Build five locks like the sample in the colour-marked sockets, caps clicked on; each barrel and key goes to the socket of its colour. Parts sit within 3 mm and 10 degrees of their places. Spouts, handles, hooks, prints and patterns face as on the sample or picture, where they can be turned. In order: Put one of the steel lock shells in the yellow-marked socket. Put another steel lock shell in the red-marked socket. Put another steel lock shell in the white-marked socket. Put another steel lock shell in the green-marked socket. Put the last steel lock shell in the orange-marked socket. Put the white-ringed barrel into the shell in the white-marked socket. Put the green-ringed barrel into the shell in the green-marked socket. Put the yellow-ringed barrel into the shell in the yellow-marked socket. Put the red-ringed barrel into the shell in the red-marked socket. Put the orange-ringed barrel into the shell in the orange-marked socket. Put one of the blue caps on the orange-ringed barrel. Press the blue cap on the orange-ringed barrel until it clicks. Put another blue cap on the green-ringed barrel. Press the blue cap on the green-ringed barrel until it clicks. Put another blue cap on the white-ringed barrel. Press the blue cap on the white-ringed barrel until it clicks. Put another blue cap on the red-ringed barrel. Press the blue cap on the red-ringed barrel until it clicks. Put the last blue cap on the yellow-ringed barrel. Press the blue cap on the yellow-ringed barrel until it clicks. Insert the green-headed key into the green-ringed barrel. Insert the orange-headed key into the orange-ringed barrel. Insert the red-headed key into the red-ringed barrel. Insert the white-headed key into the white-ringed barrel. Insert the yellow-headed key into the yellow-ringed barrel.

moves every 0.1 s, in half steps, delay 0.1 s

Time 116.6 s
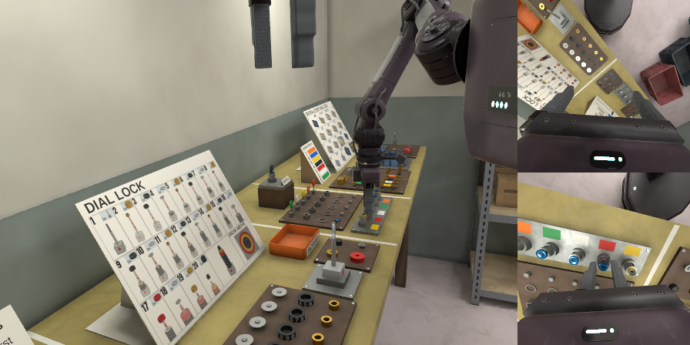C516 R575610519500600500486500401027e610473516 L506503361500600500531500405110e583442344

R502490500
R502482500
R502484498
R502490498
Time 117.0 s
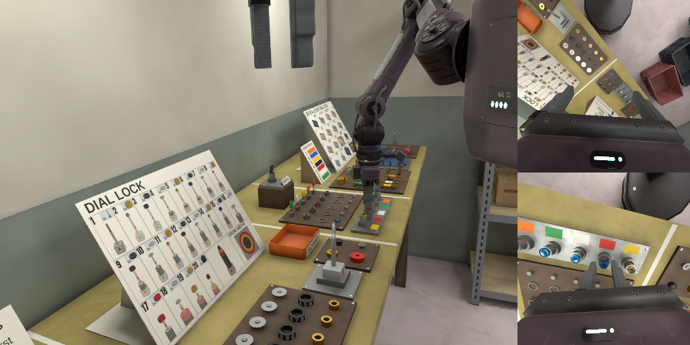C516 R575608519500600500486500401027e611472515 L506503361500600500531500405110e583442344

hold
hold
R504500500500500500473
hold
hold
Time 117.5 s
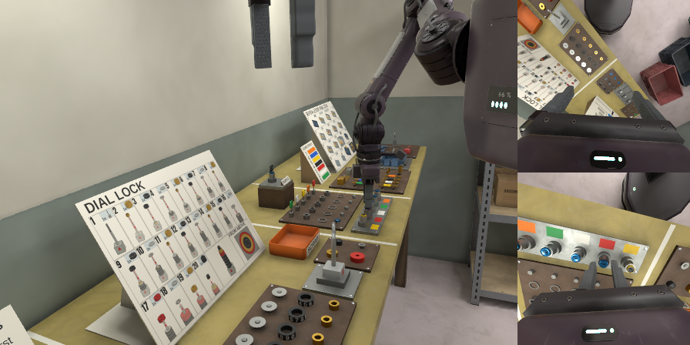C516 R575608519500600500486500401027e611472515 L506503361500600500531500405110e583442344

hold
hold
hold
R502500500
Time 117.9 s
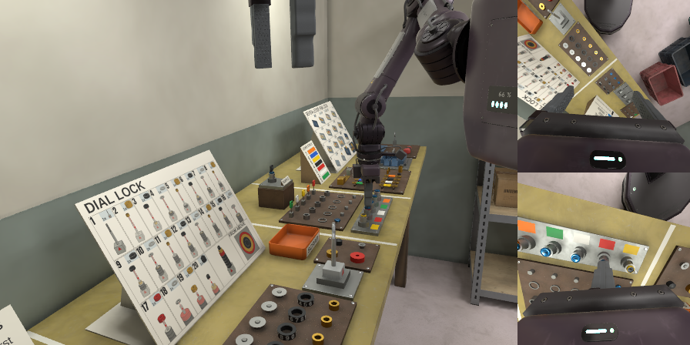C516 R575608519500600500486500401000e611472515 L506503361500600500531500405110e583442344

R502508500
R502516498
R502520498e493520511
R502526498
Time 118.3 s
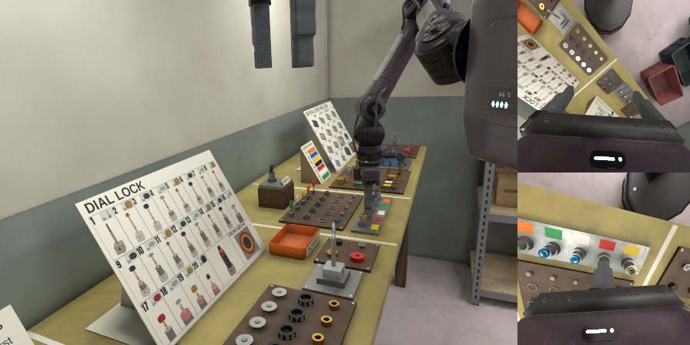C516 R575609519500600500486500401000e610473515 L506503361500600500531500405110e583442344

R502502502500500500510
R500500502500500500505
R500500502
hold
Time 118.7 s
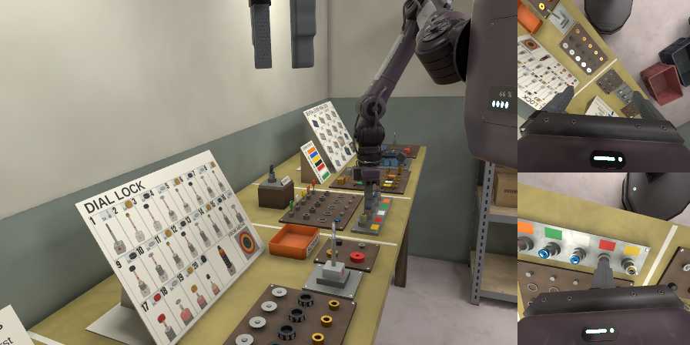C516 R575609519500600500486500401008e610473515 L506503361500600500531500405110e583442344

hold
hold
R502498498
R502502498
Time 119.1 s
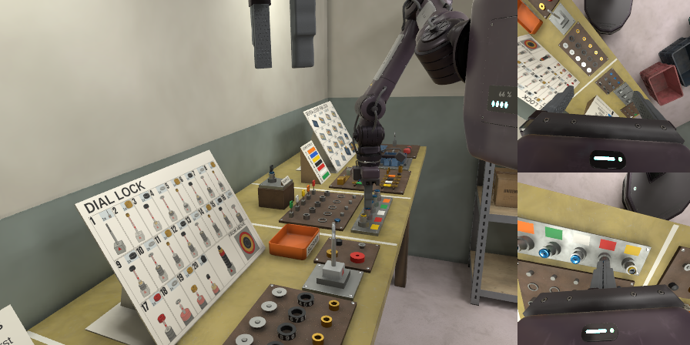C516 R575609519500600500486500401000e610473515 L506503361500600500531500405110e583442344

R502518498
R500534496
R500538496 L502500502
hold
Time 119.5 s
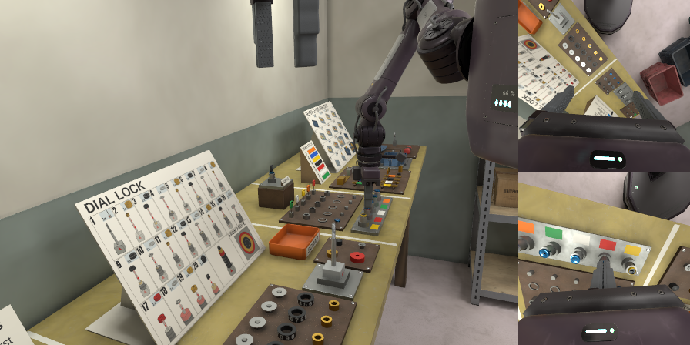C516 R575609519500600502486502401000e609474516 L507503360500600500531500405110e583442344

R500538496
R499506508500500500500
hold
R499504508502500500500
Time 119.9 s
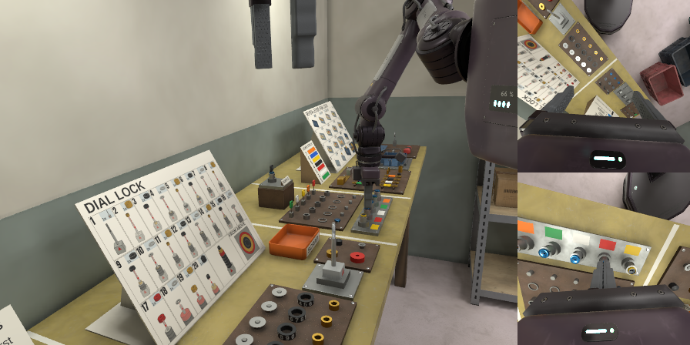C516 R575609519500600501486501401000e610473516 L506503361500600500531500405110e583442344

R499506508
hold
R499504508502500500500
R499502506
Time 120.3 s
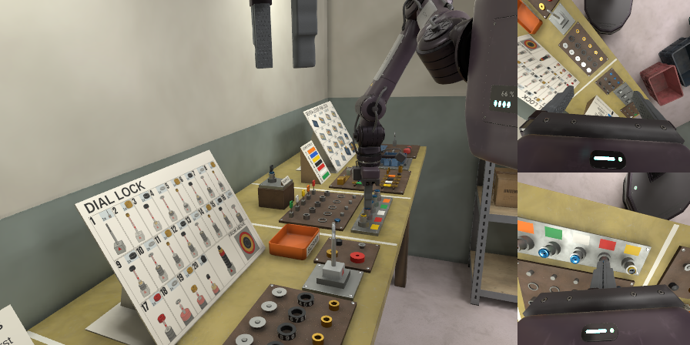C516 R575609519500600501486501401000e610473515 L506503361500600500531500405110e583442344

hold
R500502502502500502535
R494494503502506502500 L504500498
R486484500500514502500
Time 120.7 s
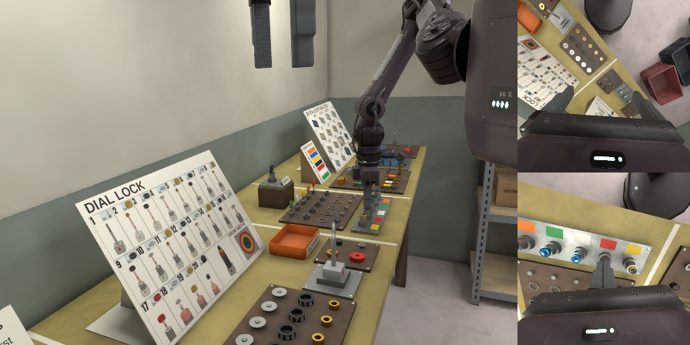C516 R574609520500600502484502401000e610473515 L506503361500600500531500405110e583442344

R473486495500522500500
R461492491500528500500
R456498489500532502500
R456504489500532502500
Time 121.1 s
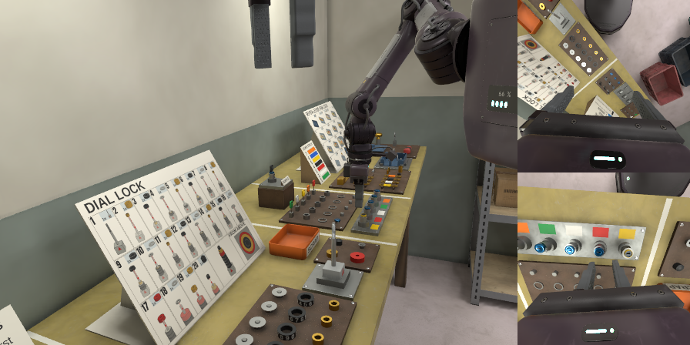C516 R566607518500600501464501407036e609475517 L506503361500600500531500405110e583442344

R454506489500532500500
R457508491500532500500
R457512491500532500500
R461518491500532500500
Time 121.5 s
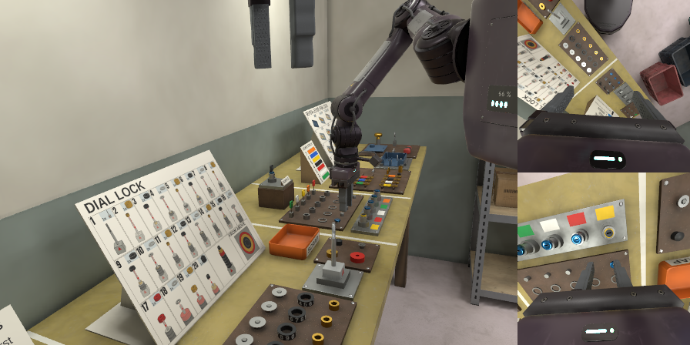C516 R556609516500600501442501418036e603481520 L506503361500600500531500405110e583442343

R471520491500526502500
R485518496500518502500
R496510498
R500504498500502500500
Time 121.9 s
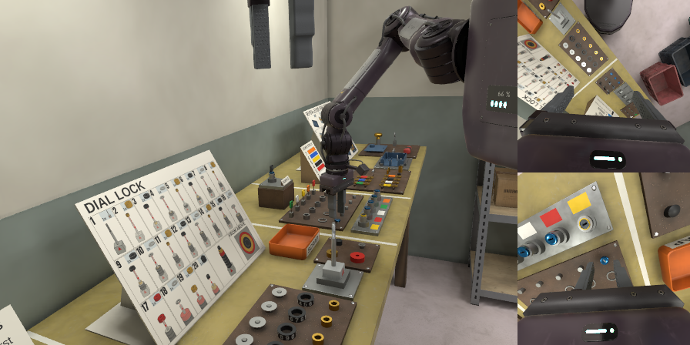C516 R551613515500600501431501427036e598485521 L506503361500600500531500405110e583442343

R502500498
hold
hold
R504504498
R505514493498500502500
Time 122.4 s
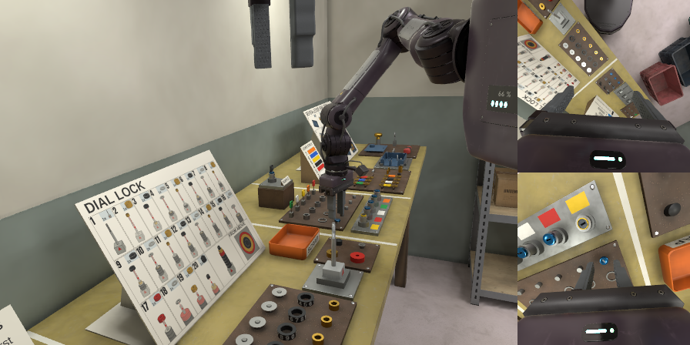C516 R551614515500600501431501428036e598486521 L506503361500600500531500405110e583442343

R505516493
R506512497
hold
hold
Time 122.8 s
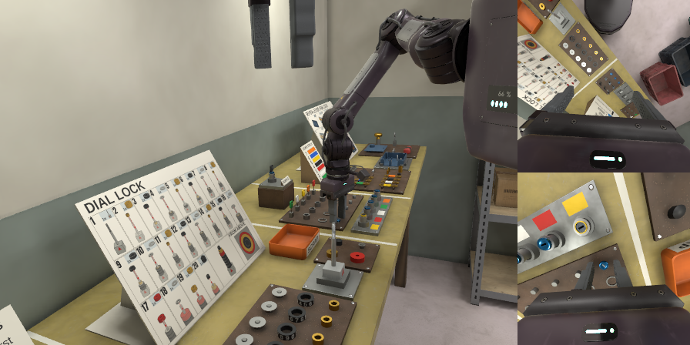C516 R552617514499600500431500428036e596487521 L506503361500600500531500405110e583442343

R502498498500500500464
hold
hold
R502500500
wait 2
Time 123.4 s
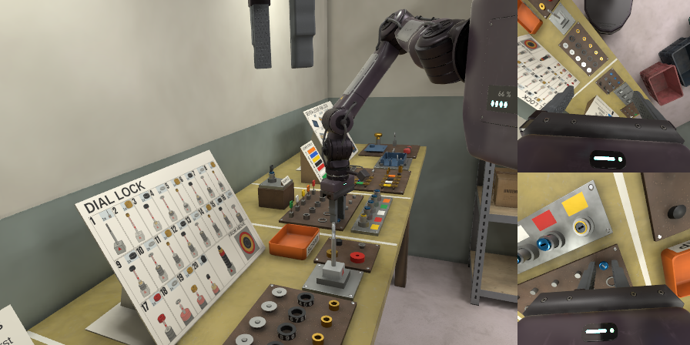C516 R552617514500600500431500428017e596487521 L506503361500600500531500405110e583442343

hold
R502490500500494500500
R502478500500486500500
R504470498500478500500e520490498
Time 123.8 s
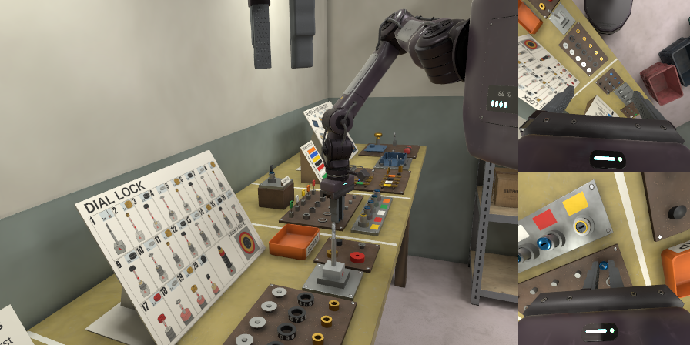C516 R551616514500600500434500425017e597486521 L506503361500600500531500405110e583442343

R506470497500470500500
R506470497500466500500
R508472497500466500500
R509474493500466500500
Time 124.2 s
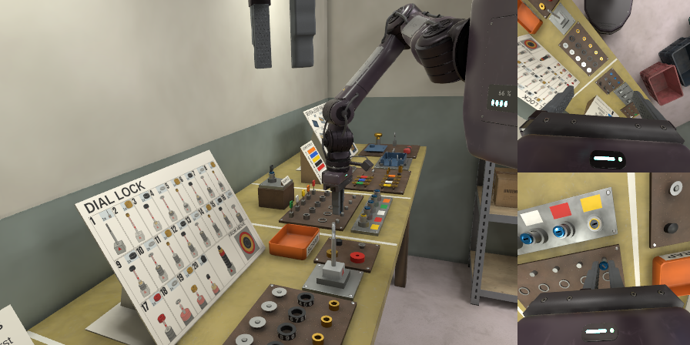C516 R552609514500600500453500412017e601482520 L506503361500600500531500405110e583442343

R513474492500466500500
R517476492500466502500
R521480491500466502500
R523486487500466500500
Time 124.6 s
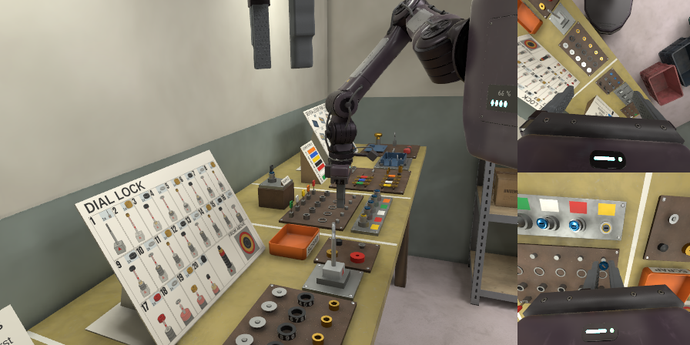C516 R555604513499600500477500403017e605477518 L506503361500600500531500405110e583442343

R527492487500466500500
R527496487500466500500
R529498486500466500500
R527500487500466502500e509492495
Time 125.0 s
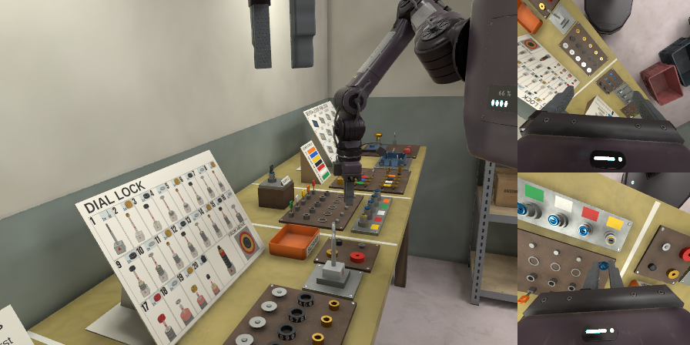C516 R560603510500600499504499400017e607473516 L506503361500600500531500405110e583442343

R527500487500466502500
R527502487500466500500
R529504486500466500500
R523508487500470500500
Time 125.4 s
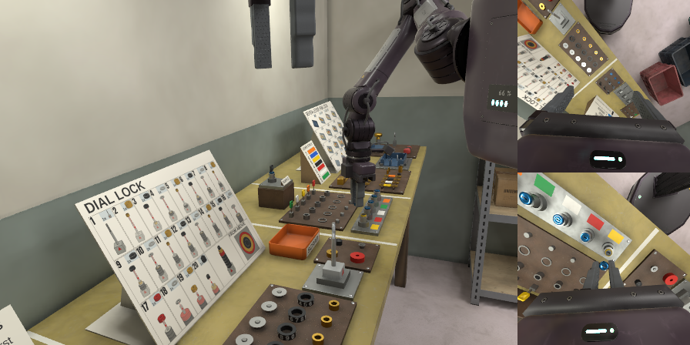C516 R566603508499600499530500405017e608471515 L506503361500600500531500405110e583442343

R517510492500476500500
R509508495500486500500
hold
R504500500
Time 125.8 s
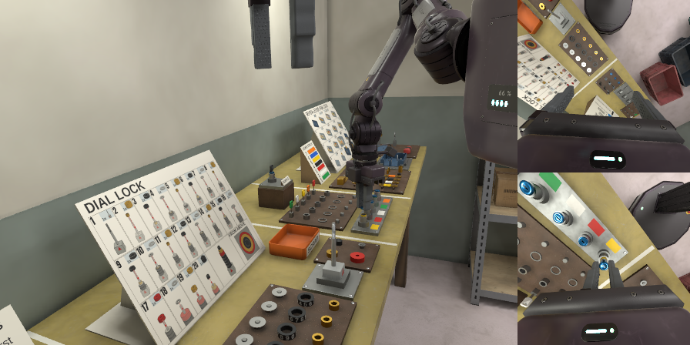C516 R568605506499600499544499410017e607471515 L506503361500600500531500405110e583442343

hold
hold
R502506498
R502520498502500500500
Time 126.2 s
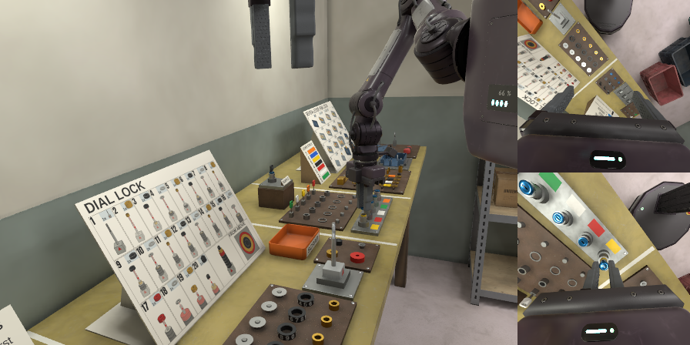C516 R569606506499600499544500410017e606471516 L506503361500600500531500405110e583442343

R500522500
R500516500500500500510
R502508498
R504502498
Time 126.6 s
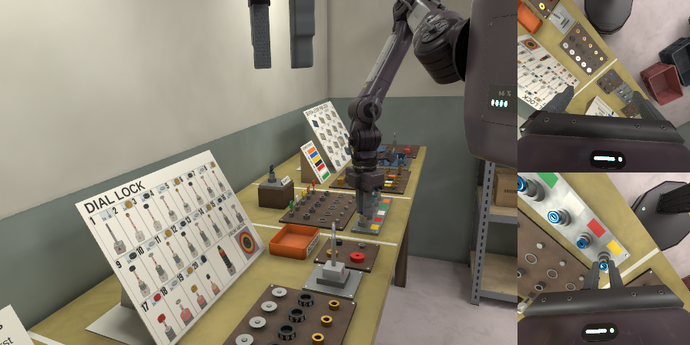C516 R568610506500600499544500410017e603474517 L506503361500600500531500405110e583442343

hold
hold
hold
hold
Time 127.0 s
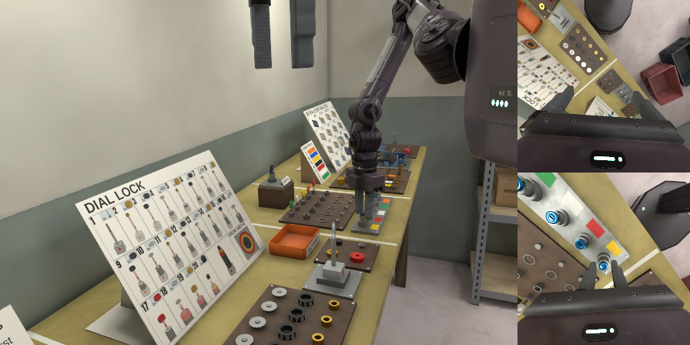C516 R569610506500600500544500410027e603474517 L506503361500600500531500405110e583442343

hold
hold
R502490500
R502484500
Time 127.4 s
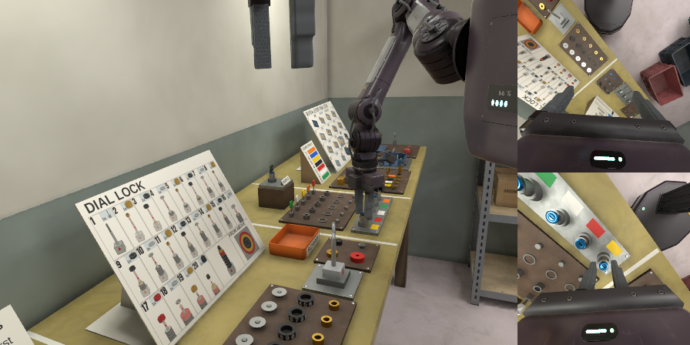C516 R568610506499600499544500410027e604473517 L506503361500600500531500405110e583442343

R504486500
R504492500
R502496498
hold
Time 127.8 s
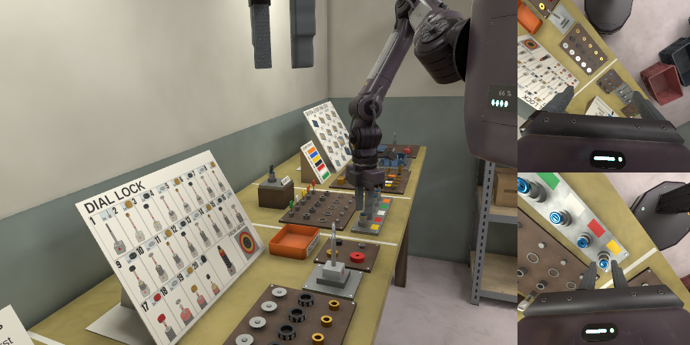C516 R568608506499600499544500410027e605472516 L506503361500600500531500405110e583442343

R502498500
R504498500500500500473
hold
hold
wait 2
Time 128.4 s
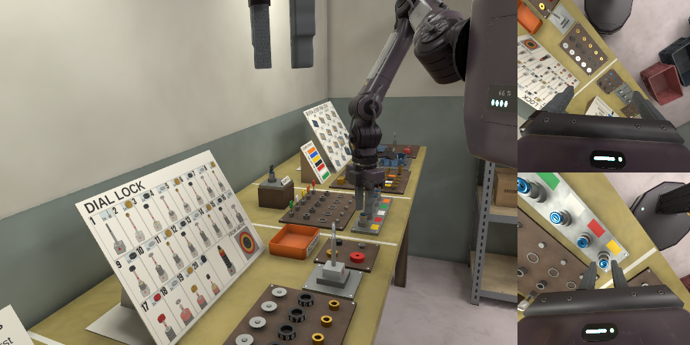C516 R569608506500600499544500410013e605472516 L506503361500600500531500405110e583442343

hold
hold
hold
R502500498
R502508498
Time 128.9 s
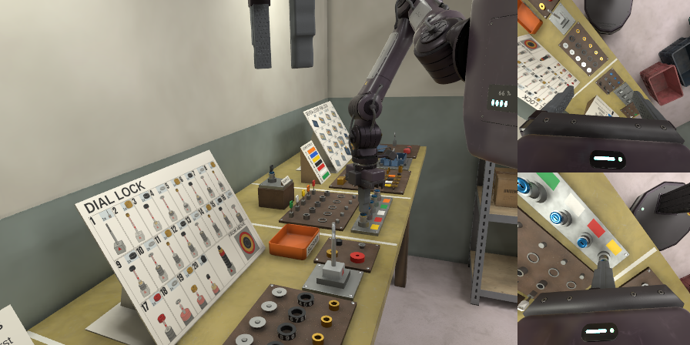C516 R569608506500600499544500410000e605472516 L506503361500600500531500405110e583442343

R502516500
R502522500
R502524500e487524510
R502526500
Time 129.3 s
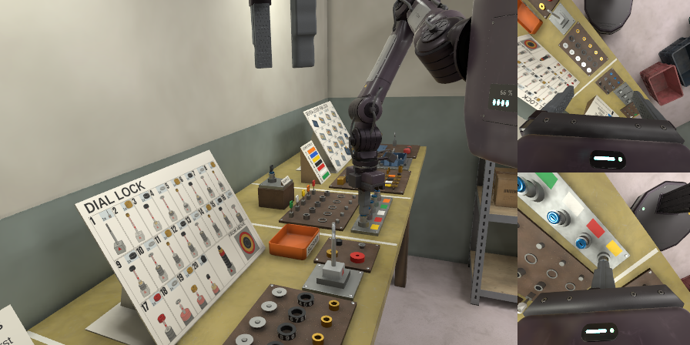C516 R569609506499600500544500410000e604474517 L507503360500600500531500405110e583442343

hold
hold
hold
R502506500500504500536
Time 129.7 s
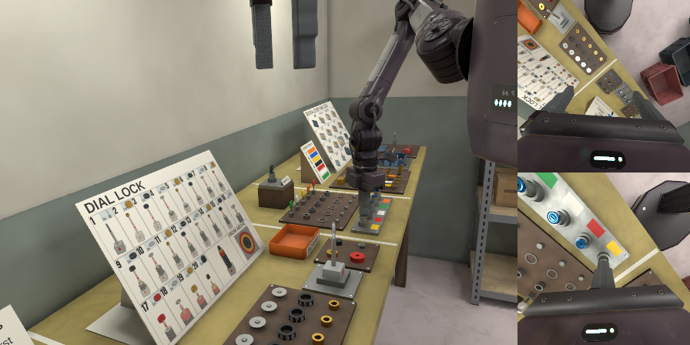C516 R569609506499600500544500410000e604474517 L507503360500600500531500405110e582442344

R498488502500508500500
R475476513500518500500
R454470522500528500500
R439474528500534500500
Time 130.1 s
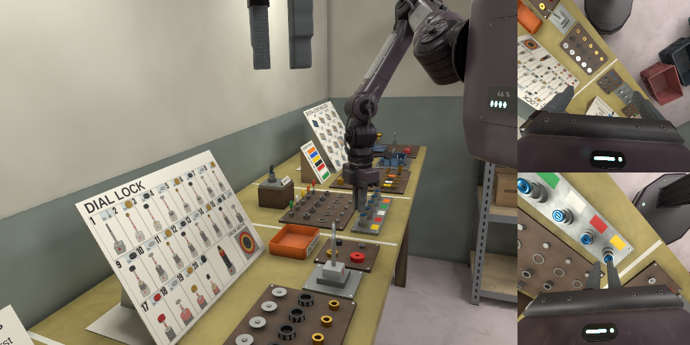C516 R563606509499600500532500405026e605473517 L506503362500600500531500405110e583442344

R429482533500536500500
R426488537500538500500
R428492537500538500500
R428490535500536500500
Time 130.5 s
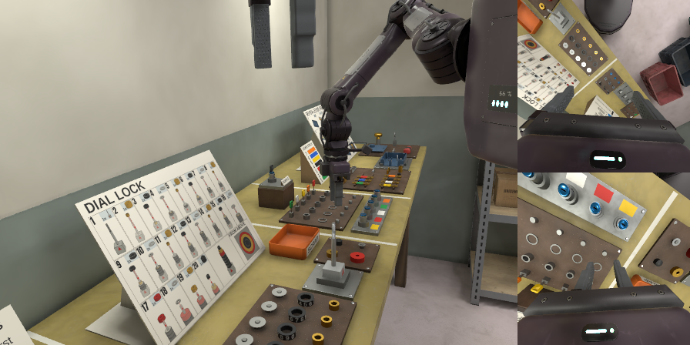C516 R546603517500600500503500400036e599479519 L506503361500600500531500405110e583442343

R428488535500536500500
R430490535500536500500
R430492535502536500500
R432494534502536500500
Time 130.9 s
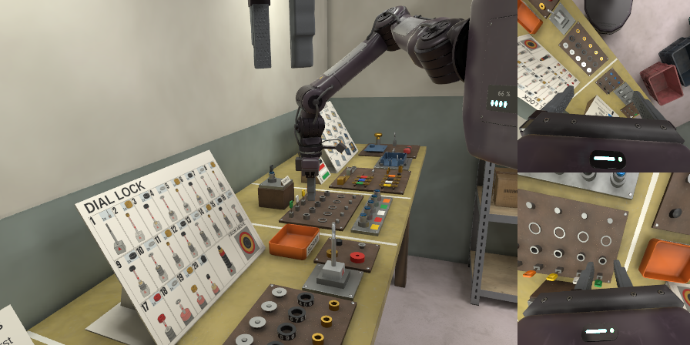C516 R530601525500600500475500403036e590486521 L506503361500600500531500405110e583442343

R437500532500532502500
R454506524500522502500
R477510511502514500500
R492506503
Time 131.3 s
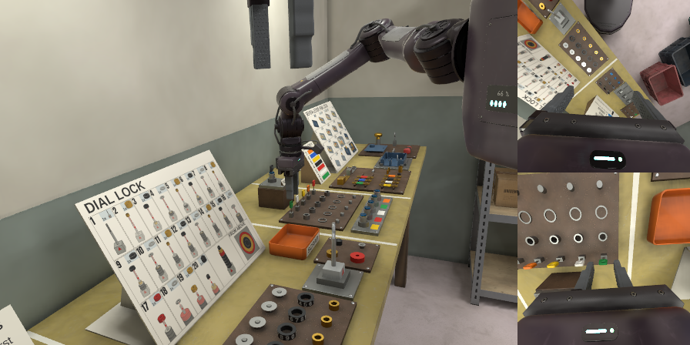C516 R519602530500600500458500409036e581492521 L506503361500600500531500405110e583442343

hold
hold
hold
R502512500
